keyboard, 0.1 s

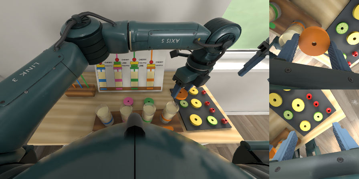R 413 200 230, 0 100 0, 90 0 -43, 72. L 189 289 229, -1 100 0, 90 1 43, 58. Base. Head 0 50. Camera 470, 0 77 64, 100 0 0

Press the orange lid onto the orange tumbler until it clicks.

L> x10
